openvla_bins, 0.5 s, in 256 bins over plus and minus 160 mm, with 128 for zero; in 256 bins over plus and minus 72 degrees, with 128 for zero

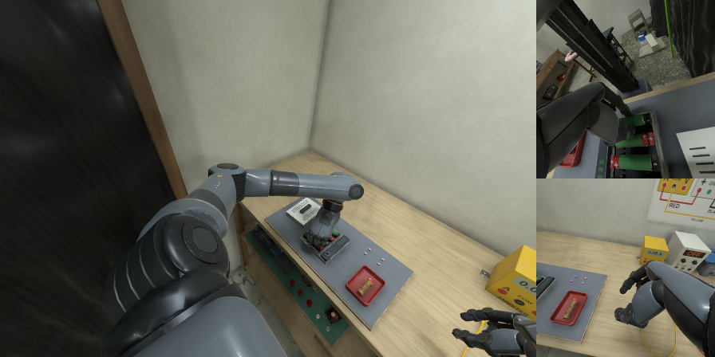R 386 289 382, -29 45 84, 88 -22 42, 16, tips 17 24 123, 25 69 125, 6 44 75, -13 40 67. L 164 215 697, 2 73 68, 51 -60 62, 4, tips 17 -32 123, 25 -61 126, 6 -45 64, -14 -43 56. Base. Camera 654, 0 -78 -62

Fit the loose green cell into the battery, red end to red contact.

128 128 128 128 128 128 41 128 128 128 128 128 128 128 128 128 128 128 128 128 129 128 128 128 128 25 126 138 130 129 118 130 128 128 128 128 128 128 128 128 128
